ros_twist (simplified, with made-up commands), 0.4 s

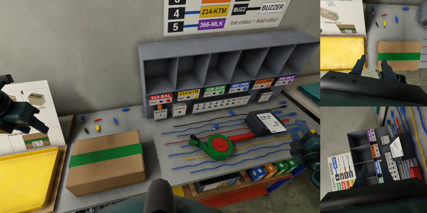R 478 -505 193, 97 -22 -8, -8 1 -100, 36. L 404 375 279, 25 -1 -97, -1 -100 1, 46. Base. Head 0 44. Camera 111 0 658, 72 0 -70, 0 -100 0

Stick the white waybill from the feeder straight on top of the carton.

right_twist: {linear: {x: 0.025, y: -0.018, z: -0.131}, angular: {x: 0.00, y: -0.02, z: 0.02}}
right_gripper: {position: 0.036}
left_twist: {linear: {x: 0.000, y: 0.000, z: 0.000}, angular: {x: 0.00, y: 0.00, z: 0.00}}
left_gripper: {position: 0.046}
cmd_vel: {linear: {x: 0.000, y: 0.000}, angular: {z: 0.000}}
head: {pan: 0.00, tilt: 0.00}
